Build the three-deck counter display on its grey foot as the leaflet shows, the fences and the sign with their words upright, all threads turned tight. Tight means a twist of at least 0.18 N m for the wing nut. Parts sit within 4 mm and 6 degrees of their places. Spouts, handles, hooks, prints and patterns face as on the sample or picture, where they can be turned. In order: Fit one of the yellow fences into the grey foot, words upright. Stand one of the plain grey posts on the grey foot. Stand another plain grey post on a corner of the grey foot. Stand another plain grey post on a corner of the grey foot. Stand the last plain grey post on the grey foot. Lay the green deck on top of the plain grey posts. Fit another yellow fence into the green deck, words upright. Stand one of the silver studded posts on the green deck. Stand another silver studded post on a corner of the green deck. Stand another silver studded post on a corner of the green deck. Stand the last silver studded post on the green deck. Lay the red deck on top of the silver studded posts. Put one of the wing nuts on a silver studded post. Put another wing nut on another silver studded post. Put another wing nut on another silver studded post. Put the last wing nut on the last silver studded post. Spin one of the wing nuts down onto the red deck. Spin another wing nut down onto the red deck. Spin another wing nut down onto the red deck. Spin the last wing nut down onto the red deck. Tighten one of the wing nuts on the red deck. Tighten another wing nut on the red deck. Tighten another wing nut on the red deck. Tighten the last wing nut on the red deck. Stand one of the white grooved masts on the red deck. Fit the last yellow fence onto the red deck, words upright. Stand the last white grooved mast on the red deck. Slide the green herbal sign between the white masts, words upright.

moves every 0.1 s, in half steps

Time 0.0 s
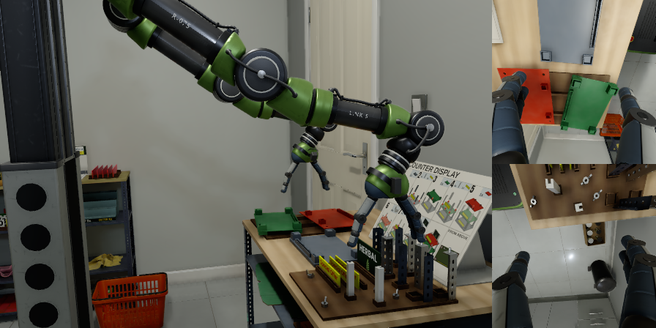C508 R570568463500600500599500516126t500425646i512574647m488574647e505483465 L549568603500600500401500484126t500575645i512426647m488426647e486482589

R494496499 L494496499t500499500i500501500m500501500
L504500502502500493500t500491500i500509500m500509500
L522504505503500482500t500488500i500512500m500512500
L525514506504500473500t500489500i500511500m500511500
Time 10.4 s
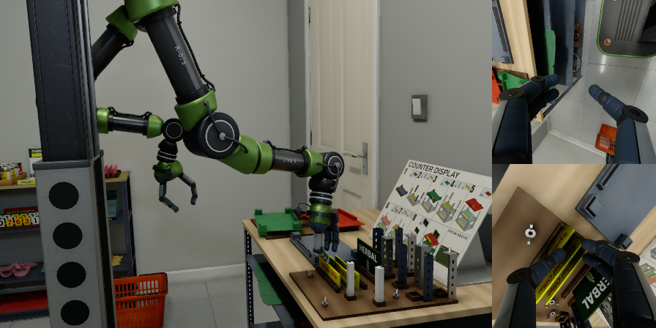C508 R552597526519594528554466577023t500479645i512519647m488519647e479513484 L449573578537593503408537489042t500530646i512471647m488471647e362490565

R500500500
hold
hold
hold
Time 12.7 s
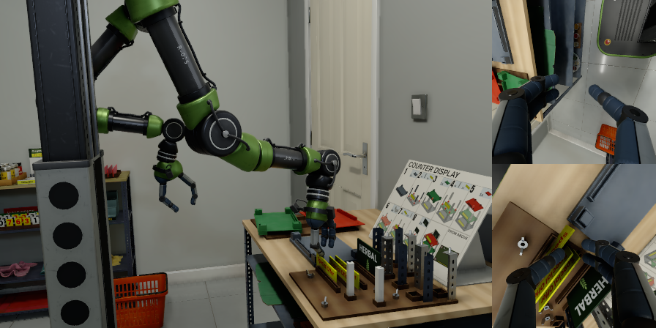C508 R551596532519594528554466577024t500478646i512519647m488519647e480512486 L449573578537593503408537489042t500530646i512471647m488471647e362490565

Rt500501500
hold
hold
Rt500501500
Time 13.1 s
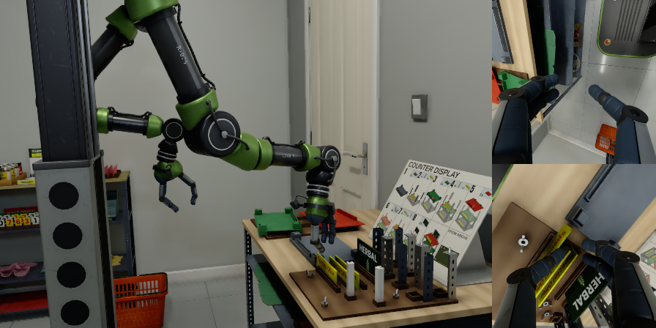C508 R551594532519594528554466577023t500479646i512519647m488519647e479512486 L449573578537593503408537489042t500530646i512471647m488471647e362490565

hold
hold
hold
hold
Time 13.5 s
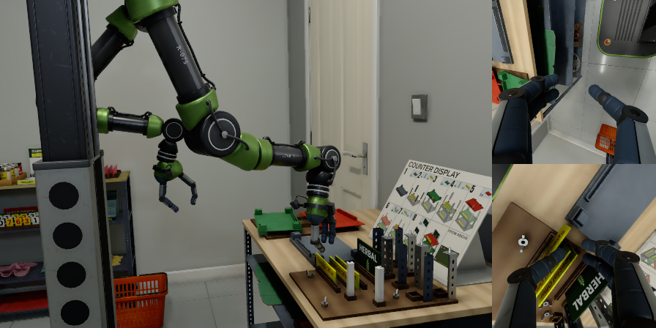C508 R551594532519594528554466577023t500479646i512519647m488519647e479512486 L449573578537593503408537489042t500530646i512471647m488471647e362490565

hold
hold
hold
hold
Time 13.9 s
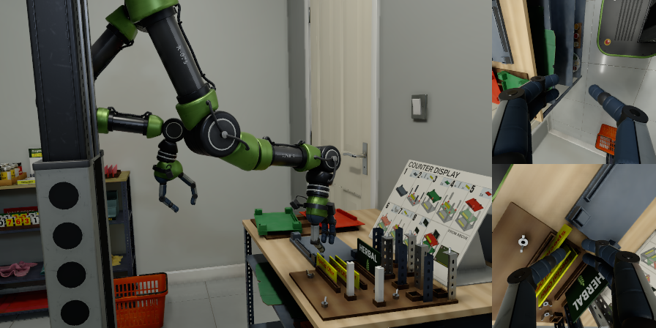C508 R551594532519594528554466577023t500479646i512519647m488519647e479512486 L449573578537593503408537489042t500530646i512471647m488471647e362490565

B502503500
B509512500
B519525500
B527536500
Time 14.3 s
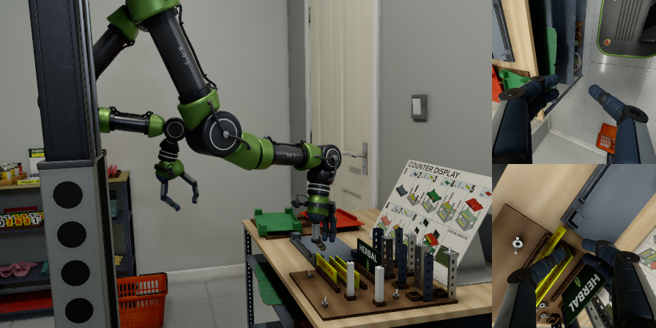C508 R552593534520594528554465577023t500479646i512519647m488519647e482512491 L449572580537593504408537489042t500530646i512471647m488471647e365490571

B533543500
B535546500
B533544500
B527537500
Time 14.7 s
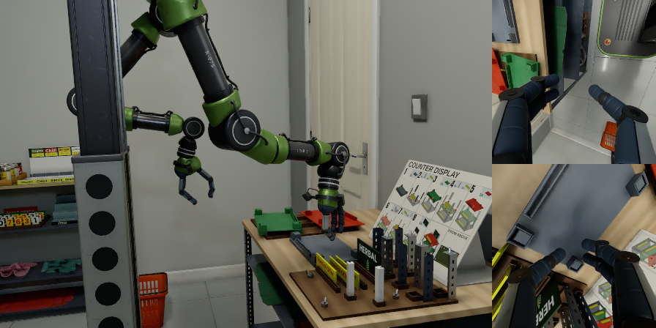C508 R565594559519594527554466577023t500479646i512519647m488519647e492512512 L462573605537593503408537489042t500530646i512471647m488471647e375490591

B519526500
B510513500
R493496488
hold
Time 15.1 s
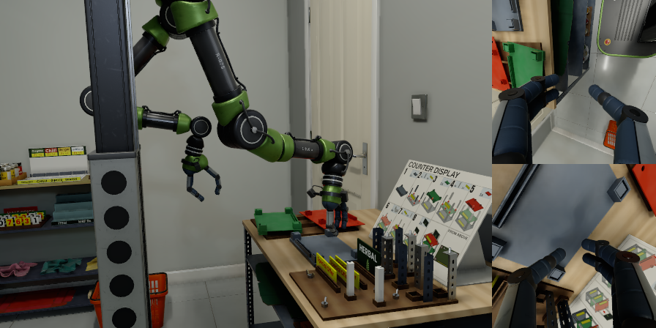C508 R568594566519594528554466577023t500479646i512519647m488519647e496513519 L466573613537593503408537489042t500530646i512471647m488471647e379490601

hold
hold
hold
hold
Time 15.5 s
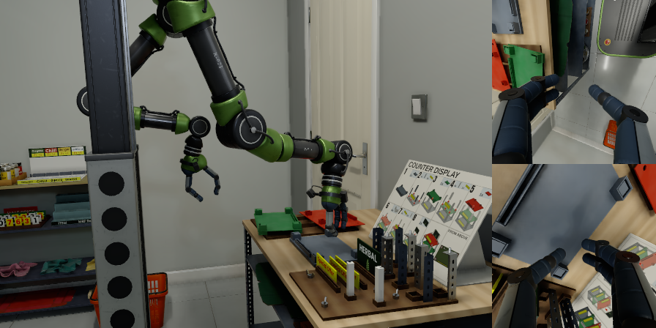C508 R568594565519594528554466577023t500479646i512519647m488519647e496512519 L465573611537593503408537489042t500530646i512471647m488471647e379490599

hold
hold
L496498495
hold
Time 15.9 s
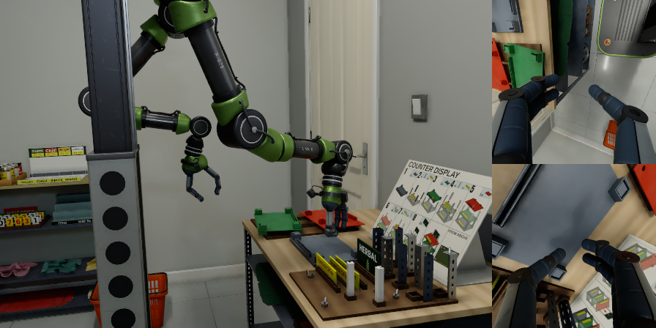C508 R568594566519594528554466577023t500479646i512519647m488519647e496512520 L466573612537593503408537489042t500530646i512471647m488471647e379490599

hold
hold
hold
R495500494500486500500t500502500i500499500m500499500
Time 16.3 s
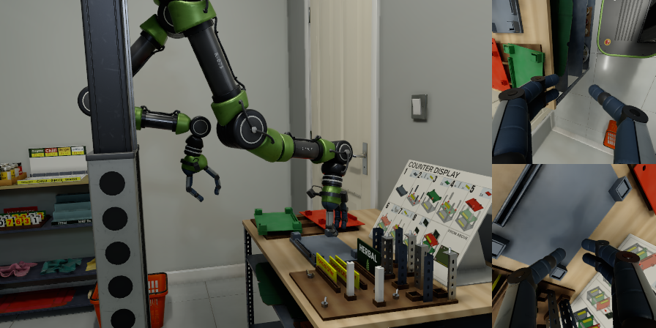C508 R568594566519594528554466577023t500479646i512519647m488519647e496512519 L465573611537593503408537489042t500530646i512471647m488471647e379490599

R490500485500470497500t500507498i500494498m500494498
R485502471501446494500t500503500i500496500m500496500
R478502464501426492500t500507498i500494498m500494498
R475502456500410490500t500513494i500489496m500489496
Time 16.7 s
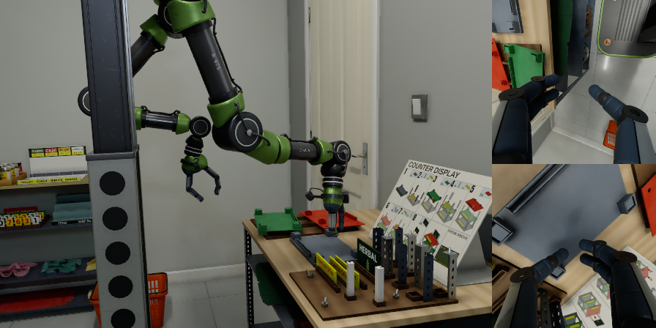C508 R566594562514594533532465588014t500484645i512515646m488515646e492514516 L465573611537593503408537489042t500530646i512471647m488471647e379490599

R472502453498400488500t500502500i500498500m500498500
R470502450496394488500t500504498i500496499m500496499
R468500451494392487500t500492504i500506503m500506503
R467500450493392485500
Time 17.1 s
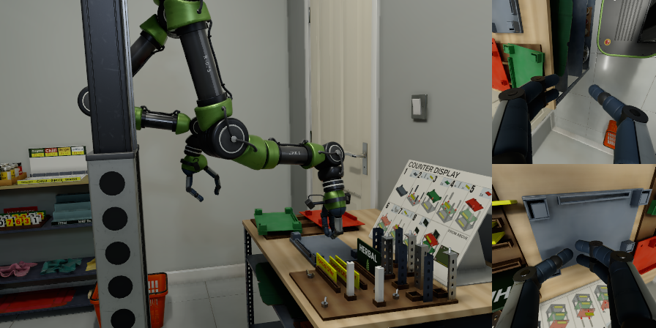C508 R561595555499594535474466590004t500490643i512510645m488510645e483517510 L465573611537593503408537489042t500530646i512471647m488471647e379490599

R467498450492392483500
R465500451489392483500
R467498452486392483500
R465500451485394481500
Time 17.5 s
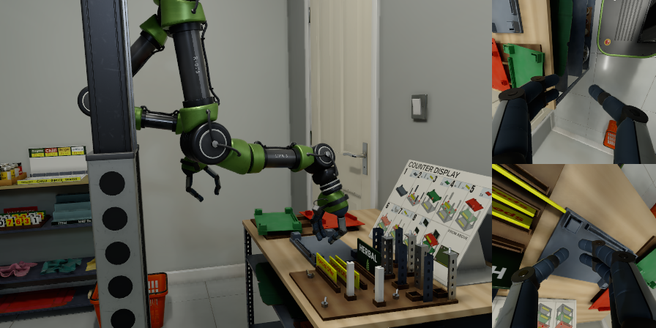C508 R555595546488596525422475558014t500484645i512515647m488515647e473519504 L465573611537593503408537489042t500530646i512471647m488471647e379490599

R465502451481396479500
R468504454480402478500
R472506459481410479500
R480506465483430483500
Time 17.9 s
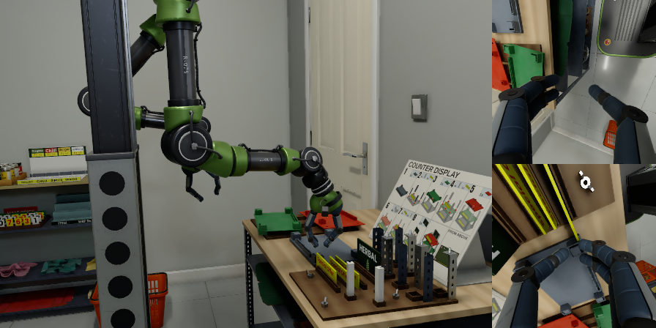C508 R549595538490599507401489507014t500484645i512515647m488515647e462519499 L465573611537593503408537489042t500530646i512471647m488471647e379490599

R486508473486448486500
R492506483491470492500
hold
hold
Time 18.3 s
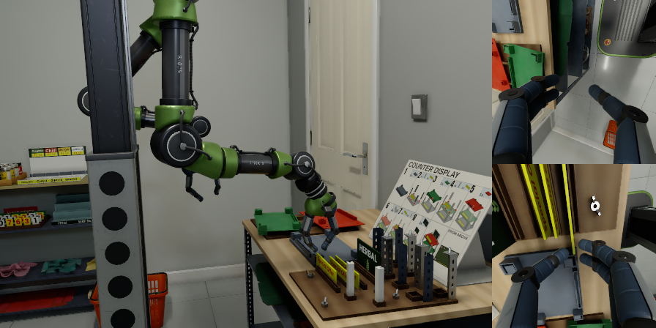C508 R548596535495600499401495484014t500484645i512515647m488515647e457519497 L465573611537593503408537489042t500530646i512471647m488471647e379490599

hold
hold
R501510502
R500518503500500503500
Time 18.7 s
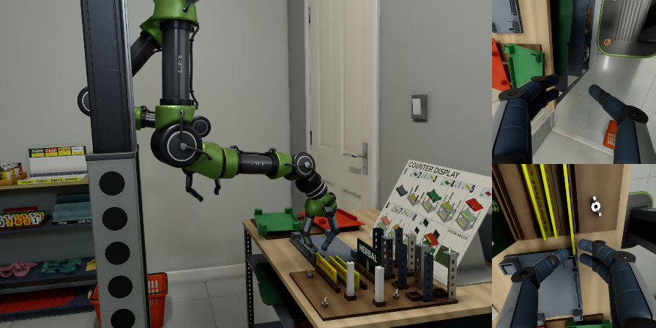C508 R548597535495600499401495484014t500484645i512515647m488515647e458519497 L465573611537593503408537489042t500530646i512471647m488471647e379490599

R500528503
R500530500t500504500i500495500m500495500
R499532498t500505500
R499530498t500505500i500494500m500494500
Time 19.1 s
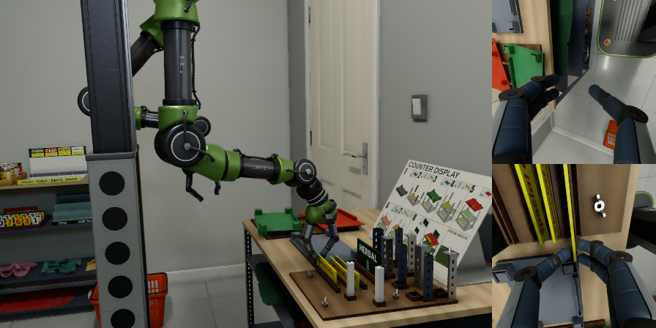C508 R548602535494600499402493484007t500488646i512511647m488511647e460519498 L465573611537593503408537489042t500530646i512471647m488471647e379490599

R499522498t500505500i500494500m500494500
R500510500t500505500i500494500m500494500
Rt500503500
Rt500503498i500497498m500497498
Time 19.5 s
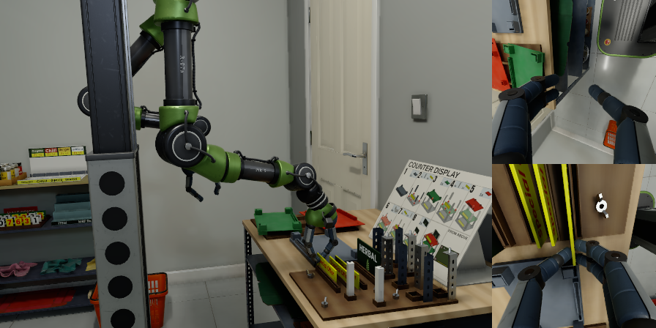C508 R548604535494600499402494484001t500490646i512508648m488508648e460519498 L465573611537593503408537489042t500530646i512471647m488471647e379490599

Rt500507496i500495497m500495497
Rt500510495i500493496m500493496
hold
Ri500492497
R500490500m500493497
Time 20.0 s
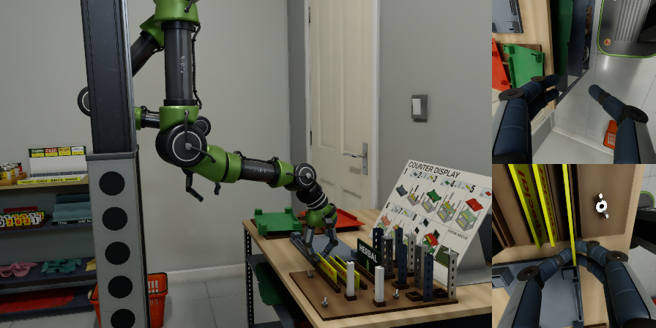C508 R548604535494600499402494484000t500491645i512507647m488507647e460519498 L465573611537593503408537489042t500530646i512471647m488471647e379490599

R500472500
R499450506
R497430518
R492426548500496500500
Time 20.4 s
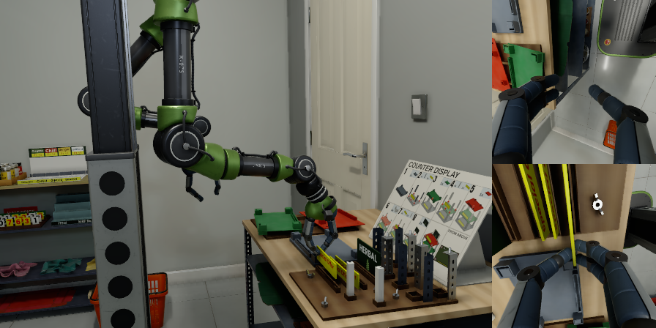C508 R548597536494600499402494484000t500491645i512507647m488507647e459519497 L465573611537593503408537489042t500530646i512471647m488471647e379490599

R488432587500494500500
R484448623500494500500
R479462646500496500500
R476476655
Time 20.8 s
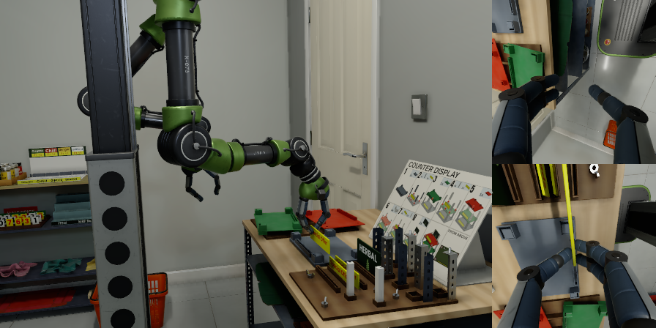C508 R545587553494600499402494481000t500491645i512507647m488507647e464519499 L465573611537593503408537489042t500530646i512471647m488471647e379490599

R473488655502500499500
R474506647502502499500
R475530625502504499500
R482548592
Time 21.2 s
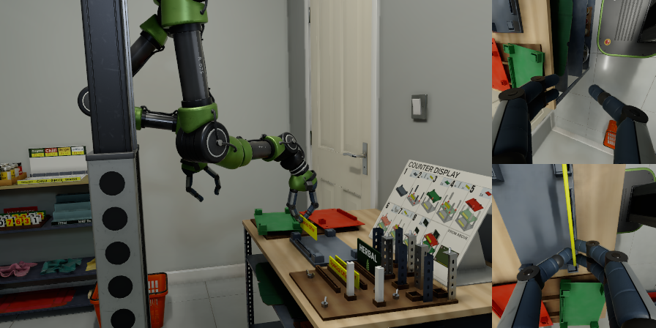C508 R541588578495600498402495481000t500491645i512507647m488507647e473519509 L465573611537593503408537489042t500530646i512471647m488471647e379490599

R489554550501504502500
R495544519
R497526503
R499510498
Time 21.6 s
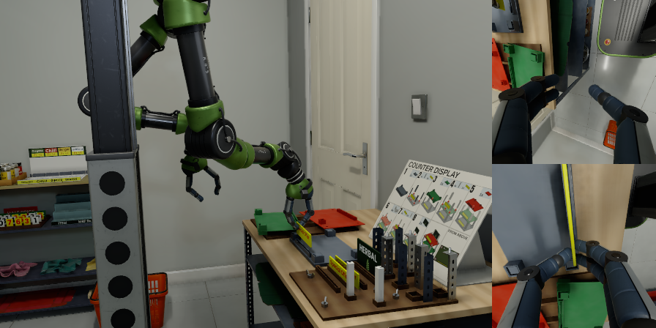C508 R540596585494600499402494483000t500491645i512507647m488507647e477518515 L465573612537593503408537489042t500530646i512471647m488471647e379490599

hold
hold
hold
R500502497
R500506497498500501500
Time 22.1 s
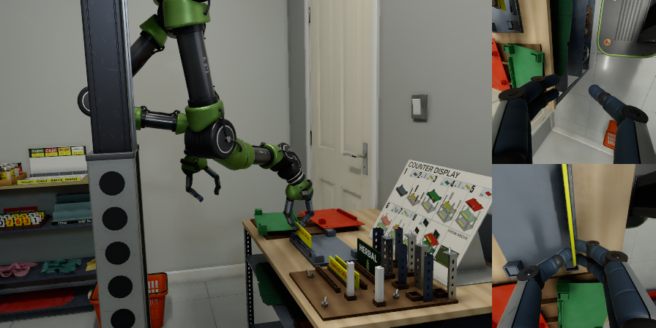C508 R540596585494600499402494483000t500491645i512507647m488507647e477518515 L465573611537593503408537489042t500530646i512471647m488471647e379490599

R500512497498500504500
R499512498498498504500
R499514498498498504500
R499512498
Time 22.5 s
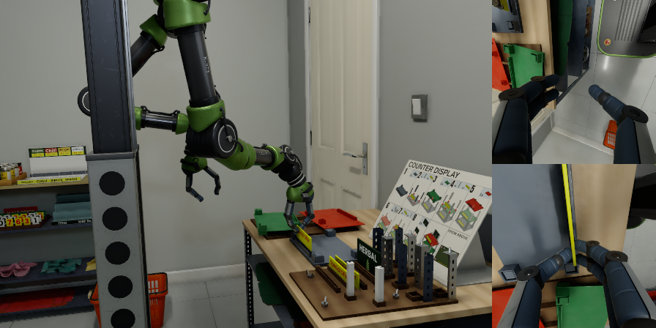C508 R540598585492600498402492482000t500491645i512507647m488507647e478517516 L465573611537593503408537489042t500530646i512471647m488471647e379490599

R500512500
R500512500
R500514500
R499514498
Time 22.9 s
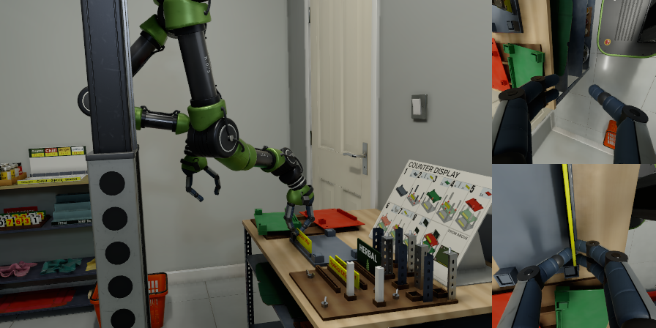C508 R540601585492600498402491482000t500491645i512507647m488507647e478517517 L465573611537593503408537489042t500530646i512471647m488471647e379490599

R499514498
R499514498
hold
hold
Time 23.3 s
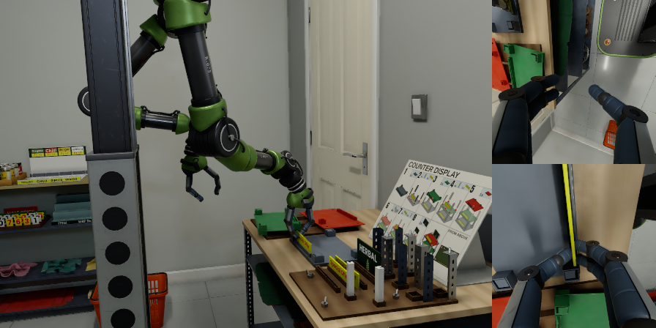C508 R540603585492600498402491482000t500491645i512507647m488507647e479517518 L465573611537593503408537489042t500530646i512471647m488471647e379490599

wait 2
Rt500505498i500495498m500496498
Rt500501500i500499500m500499500
Rt500499500i500501500m500501500
Rt500497500i500503500m500503500
Rt500496500i500504500m500504500
Rt500494500i500507500m500506500
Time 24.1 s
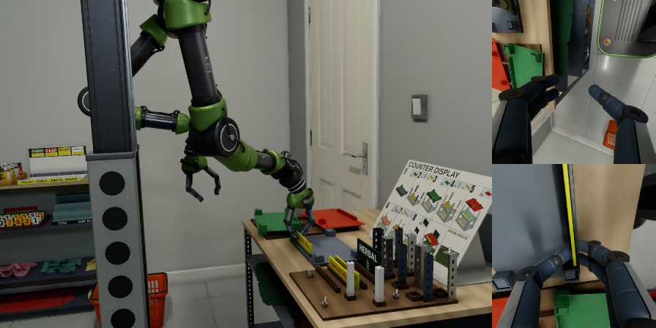C508 R540603585492600498402492482005t500488645i512510647m488510647e479517518 L465573611537593503408537489042t500530646i512471647m488471647e379490599

Rt500496500
Ri500504500
hold
Ri500500499
R500492497
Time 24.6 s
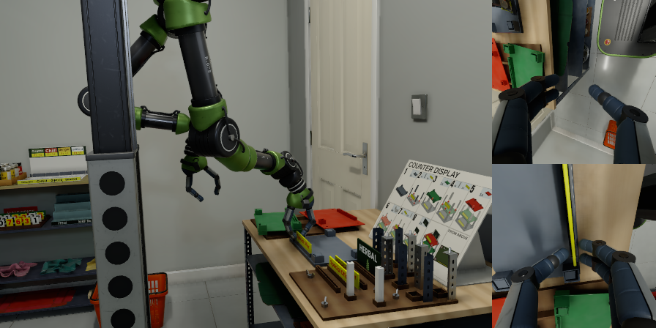C508 R540603585492600498402492482014t500484645i512515647m488515647e479517518 L465573611537593503408537489042t500530646i512471647m488471647e379490599

R499474498
R503454495503506500500
R508438488508518504500
R519436472516540507500
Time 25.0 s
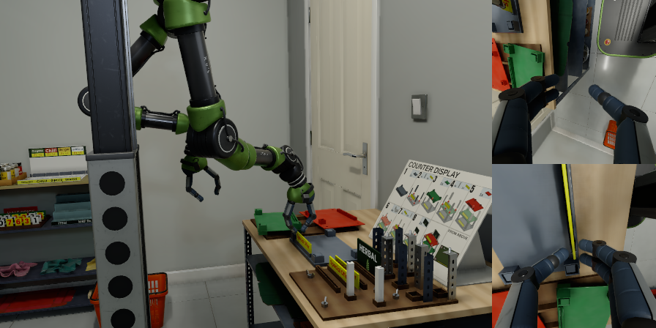C508 R540597584491600499401491485014t500484645i512515646m488515647e477517516 L465573612537593503408537489042t500530646i512471647m488471647e379490599

R528444455526564513500
R539456440534584516500
R543464432538594518500
R545470428541600519500
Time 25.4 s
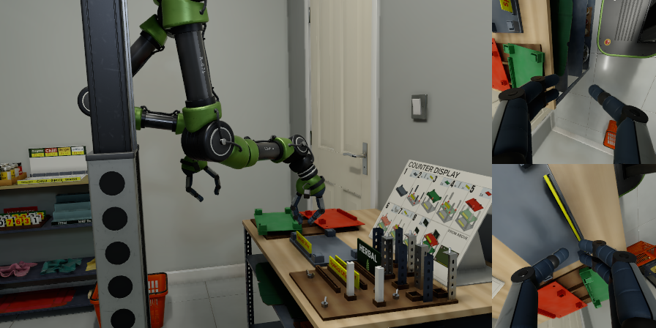C508 R546588576488597522405482525014t500484645i512515646m488515647e475518509 L465573611537593503408537489042t500530646i512471647m488471647e379490599

R545474425539600520500
R545476425539600520500
R543478426538600521500
R542480425539600523500
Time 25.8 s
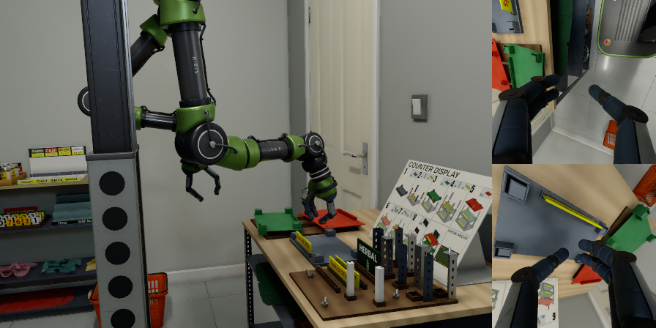C508 R554584564498587549437461567014t500484645i512515646m488515647e471519504 L465573611537593503408537489042t500530646i512471647m488471647e379490599

R542482425539600523500
R541482423540600524500
R541482423540600524500
R541482423543598525500
